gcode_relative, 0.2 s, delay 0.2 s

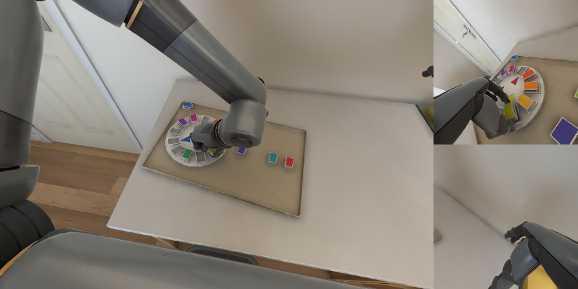R 518 -418 1025, 0 0 -100, 100 0 0, 96, tips 17 -13 122, 29 106 123, 6 107 125, -18 107 121. L 418 81 819, 0 -1 -100, -48 -88 0, 17, tips 17 -23 123, 25 -69 125, 6 -44 67, -13 -41 60. Camera 121 12 1276, 57 10 -82, 17 -99 0

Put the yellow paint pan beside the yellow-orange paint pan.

T2 G91 G1 X-0.1 Y-0.3 Z-4.5 A0.0 B0.0 C0.0 S1.7
T2 M100 (thumb) 0.6 1.2 1.0
T2 M100 (index) 1.0 -0.7 0.1
